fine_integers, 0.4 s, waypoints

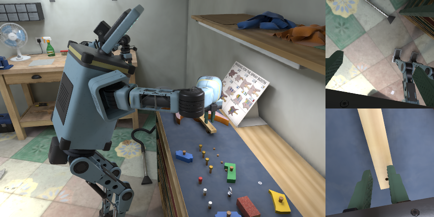R 508 -353 88, 1 0 -100, 96 -26 1, 24. L 374 415 191, 1 0 -100, -2 -100 0, 110. Base. Camera -233 -1136 711, 45 77 -46, 86 -51 -2
50766,-35304,8752,24930,19009,101,2415,37420,41492,19091,31411,-263,179,11000,0,0,0

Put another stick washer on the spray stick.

49003,-45458,8729,25357,18394,2,2415,37436,41493,19076,31419,-263,171,11000,3,4,0
